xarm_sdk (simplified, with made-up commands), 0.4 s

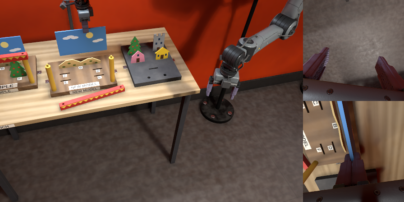R 115 -734 1035, 0 0 -100, -91 -42 0, 5. L 389 -53 990, 0 0 -100, 0 100 0, 94. Base. Camera 1276 -285 1847, -67 -5 -74, -14 99 6
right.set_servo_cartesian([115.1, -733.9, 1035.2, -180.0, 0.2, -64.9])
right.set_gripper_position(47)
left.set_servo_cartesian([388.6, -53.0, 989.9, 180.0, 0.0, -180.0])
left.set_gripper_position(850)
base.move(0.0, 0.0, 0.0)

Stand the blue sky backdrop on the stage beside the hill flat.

right.set_servo_cartesian([131.7, -761.0, 1010.1, -180.0, -0.2, -64.9])
right.set_gripper_position(0)
base.move(0.1, 0.0, 0.0)
